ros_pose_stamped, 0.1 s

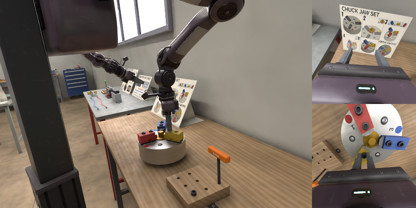R 333 -75 923, 0 0 -100, 64 76 0, 15. L 540 374 1060, 81 -15 -57, -18 -98 0, 70. Base. Camera -198 -628 1232, 63 73 -26, 74 -67 -10
right_pose: {position: {x: 0.3335, y: -0.0754, z: 0.9226}, orientation: {x: -0.343, y: -0.939, z: 0.000, w: 0.002}}
right_gripper: {position: 0.0146}
left_pose: {position: {x: 0.5396, y: 0.3740, z: 1.0603}, orientation: {x: 0.883, y: -0.079, z: 0.462, w: 0.041}}
left_gripper: {position: 0.0699}
base: {forward: 0.0000, left: 0.0000, turn_left: 0.000}

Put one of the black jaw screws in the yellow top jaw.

right_pose: {position: {x: 0.3337, y: -0.0750, z: 0.9211}, orientation: {x: -0.488, y: -0.873, z: -0.001, w: 0.001}}
right_gripper: {position: 0.0000}
left_pose: {position: {x: 0.5399, y: 0.3739, z: 1.0601}, orientation: {x: 0.883, y: -0.079, z: 0.461, w: 0.041}}
base: {forward: 0.0001, left: 0.0000, turn_left: 0.000}
